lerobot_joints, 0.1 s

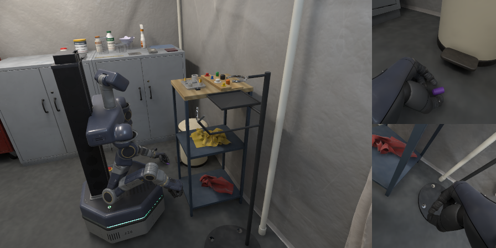R joints -5 -19 49 138 37 -91 -26, 287 -311 338, 1 0 -100, 100 0 1, 0, tips 15 41 124, 17 53 125, 6 44 68, -10 41 60, -21 40 55. L joints 45 9 25 42 66 -49 -59, 384 429 19, 45 -46 -76, -72 -70 -1, 12, tips 15 -28 124, 15 -66 126, 7 -44 74, -10 -40 66, -21 -39 60. Torso joints 20. Base. Camera 102 -1210 1231, 25 86 -45, 95 -30 -4
{"right_j1.pos": -4.7, "right_j2.pos": -19.4, "right_j3.pos": 48.8, "right_j4.pos": 138.3, "right_j5.pos": 36.6, "right_j6.pos": -91.1, "right_j7.pos": -26.3, "right_grip.pos": 0, "right_thumb_x.pos": 14.7, "right_thumb_y.pos": 41.2, "right_thumb_z.pos": 123.6, "right_index_x.pos": 17.0, "right_index_y.pos": 52.9, "right_index_z.pos": 125.1, "right_middle_x.pos": 6.4, "right_middle_y.pos": 44.2, "right_middle_z.pos": 67.9, "right_ring_x.pos": -10.2, "right_ring_y.pos": 40.8, "right_ring_z.pos": 60.3, "right_little_x.pos": -21.2, "right_little_y.pos": 40.2, "right_little_z.pos": 54.6, "left_j1.pos": 45.4, "left_j2.pos": 9.4, "left_j3.pos": 25.4, "left_j4.pos": 42.1, "left_j5.pos": 65.9, "left_j6.pos": -48.8, "left_j7.pos": -58.6, "left_grip.pos": 12, "left_thumb_x.pos": 15.2, "left_thumb_y.pos": -28.0, "left_thumb_z.pos": 124.5, "left_index_x.pos": 15.1, "left_index_y.pos": -66.3, "left_index_z.pos": 125.8, "left_middle_x.pos": 6.5, "left_middle_y.pos": -43.6, "left_middle_z.pos": 74.0, "left_ring_x.pos": -10.0, "left_ring_y.pos": -40.3, "left_ring_z.pos": 66.0, "left_little_x.pos": -21.4, "left_little_y.pos": -38.9, "left_little_z.pos": 59.8, "t1.pos": 19.8, "forward.pos": 0.0, "left.pos": 0.0, "turn_left.pos": 0.0}

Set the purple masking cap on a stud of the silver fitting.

{"right_j1.pos": -4.7, "right_j2.pos": -19.4, "right_j3.pos": 48.7, "right_j4.pos": 138.3, "right_j5.pos": 36.6, "right_j6.pos": -91.0, "right_j7.pos": -26.3, "right_grip.pos": 0, "right_thumb_x.pos": 15.7, "right_thumb_y.pos": 44.9, "right_thumb_z.pos": 122.6, "right_index_x.pos": 17.1, "right_index_y.pos": 50.5, "right_index_z.pos": 124.3, "right_middle_x.pos": 6.3, "right_middle_y.pos": 44.2, "right_middle_z.pos": 67.8, "right_ring_x.pos": -10.4, "right_ring_y.pos": 41.0, "right_ring_z.pos": 60.2, "right_little_x.pos": -20.2, "right_little_y.pos": 39.4, "right_little_z.pos": 55.1, "left_j1.pos": 45.8, "left_j2.pos": 10.1, "left_j3.pos": 25.7, "left_j4.pos": 40.3, "left_j5.pos": 66.2, "left_j6.pos": -48.5, "left_j7.pos": -60.2, "left_grip.pos": 12, "left_thumb_x.pos": 15.1, "left_thumb_y.pos": -28.1, "left_thumb_z.pos": 124.5, "left_index_x.pos": 15.0, "left_index_y.pos": -66.2, "left_index_z.pos": 125.8, "left_middle_x.pos": 6.5, "left_middle_y.pos": -43.5, "left_middle_z.pos": 74.4, "left_ring_x.pos": -10.0, "left_ring_y.pos": -40.4, "left_ring_z.pos": 66.3, "left_little_x.pos": -21.1, "left_little_y.pos": -39.2, "left_little_z.pos": 59.6, "t1.pos": 19.8, "forward.pos": 0.0, "left.pos": 0.0, "turn_left.pos": 0.0}
